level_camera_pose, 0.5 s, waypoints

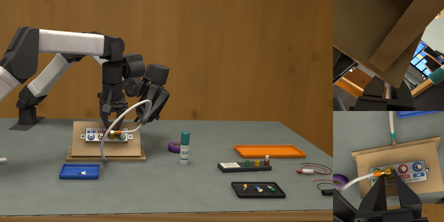R -141 353 1177, -1 98 21, -99 2 -15, 22. L -52 317 1175, -4 7 -100, 90 44 0, 6. Camera 1255, 1 23 97, 100 -5 0
R465588544499598521401502485022 L487579544496507400590544500006

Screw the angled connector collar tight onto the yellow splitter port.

R464588544526591531422539451022 L487579544496507400590544500005
